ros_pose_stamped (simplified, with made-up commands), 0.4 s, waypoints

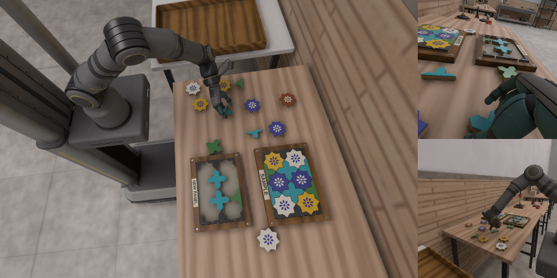R 501 -21 882, 52 -22 -83, -39 -92 0, 32, tips 13 8 105, 13 70 105, 5 36 62. Base. Camera 445 -450 1586, -4 41 -91, 99 -9 -8
pose: {position: {x: 0.5011, y: -0.0208, z: 0.8820}, orientation: {x: 0.937, y: -0.191, z: 0.287, w: 0.057}}
gripper: {position: 0.0322}
thumb: {thumb_x: 0.0129, thumb_y: 0.0084, thumb_z: 0.1046}
index: {index_x: 0.0125, index_y: 0.0700, index_z: 0.1054}
middle: {middle_x: 0.0053, middle_y: 0.0364, middle_z: 0.0623}
base: {forward: 0.0000, left: 0.0000, turn_left: 0.000}

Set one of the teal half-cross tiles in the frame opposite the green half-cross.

pose: {position: {x: 0.5009, y: -0.0227, z: 0.8740}, orientation: {x: 0.937, y: -0.190, z: 0.287, w: 0.056}}
gripper: {position: 0.0274}
thumb: {thumb_x: 0.0129, thumb_y: 0.0134, thumb_z: 0.1045}
index: {index_x: 0.0125, index_y: 0.0650, index_z: 0.1054}
middle: {middle_x: 0.0053, middle_y: 0.0364, middle_z: 0.0624}
